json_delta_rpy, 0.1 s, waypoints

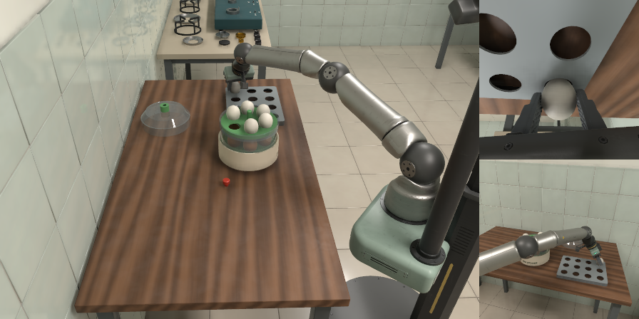R 846 -182 44, 43 -31 -85, 58 82 0, 43. Base. Camera -155 1086 872, 49 -64 -60, -79 -61 0

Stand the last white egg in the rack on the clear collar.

{"arm": {"position": {"x": -4.4, "y": 7.1, "z": 37.9}, "rotation": {"roll": 0.0, "pitch": -0.1, "yaw": 0.0}, "grip": 0.38}, "base": {"forward": -0.1, "left": 0.2, "turn_left": 0.0}}
